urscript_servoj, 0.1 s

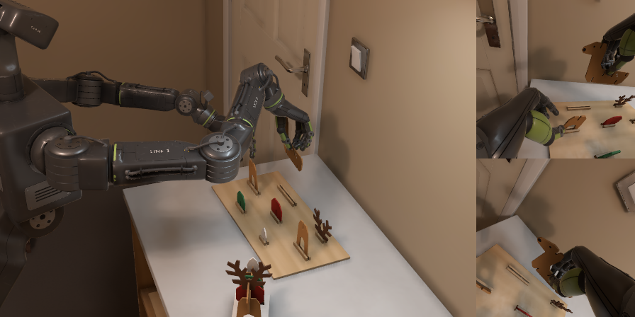R joints 86 34 -74 72 50 -88 44, 639 -275 985, -12 -20 -97, 97 -25 -7, 0, tips 17 44 123, 22 58 124, 3 56 121, -12 66 122, -28 68 109. L joints 69 11 -76 63 76 -32 52, 613 -123 892, -15 -72 -68, -98 18 2, 11, tips 15 -28 125, 15 -65 126, 6 -44 74, -10 -40 66, -22 -39 60. Torso joints 384. Base. Camera -479 -1408 1947, 54 65 -53, 77 -63 1
servoj([1.5016, 0.5930, -1.2914, 1.2625, 0.8681, -1.5419, 0.7645]) # right
rq_move(255) # right
set_thumb([0.017, 0.044, 0.123]) # right
set_index([0.022, 0.058, 0.124]) # right
set_middle([0.003, 0.056, 0.121]) # right
set_ring([-0.012, 0.066, 0.122]) # right
set_little([-0.028, 0.068, 0.109]) # right
servoj([1.1996, 0.1908, -1.3340, 1.1032, 1.3197, -0.5638, 0.9064]) # left
rq_move(225) # left
set_thumb([0.015, -0.028, 0.125]) # left
set_index([0.015, -0.065, 0.126]) # left
set_middle([0.006, -0.044, 0.074]) # left
set_ring([-0.010, -0.040, 0.066]) # left
set_little([-0.022, -0.039, 0.060]) # left
set_torso([0.384])
set_base([0.000, 0.000, 0.0000])

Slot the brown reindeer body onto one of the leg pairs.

set_thumb([0.018, 0.059, 0.116]) # right
set_index([0.021, 0.051, 0.121]) # right
set_middle([0.004, 0.051, 0.118]) # right
set_little([-0.028, 0.068, 0.110]) # right
servoj([1.1954, 0.1834, -1.3369, 1.0999, 1.3104, -0.5587, 0.9139]) # left
set_little([-0.021, -0.039, 0.059]) # left
